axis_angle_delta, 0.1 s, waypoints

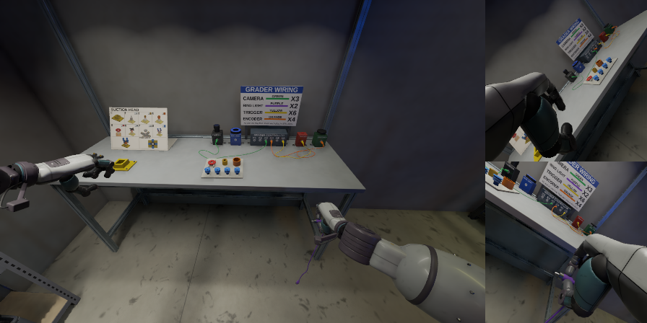R 622 -311 879, 33 -6 -94, 94 -8 34, 0, tips 25 42 133, 27 69 135, 9 56 79. L 596 519 1102, 40 3 -92, -83 43 -35, 16, tips 24 -32 134, 26 -84 135, 9 -54 93. Base. Camera 187 3 1492, 82 3 -57, 4 -100 0

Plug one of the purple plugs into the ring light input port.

right position: 0.0 0.0 0.0; rotation: -0.02 -1.00 0.09 0.6; thumb: 0.2 1.1 -0.5; index: 0.2 -1.1 -0.6; middle: 0.0 -0.1 0.0
left position: 0.0 0.0 0.0; rotation: 1.00 0.03 0.09 0.5; gripper: 1.8; thumb: 0.0 0.0 0.0; index: 0.0 0.0 0.0; middle: 0.0 0.0 0.1
base: 0.0 0.0 0.0
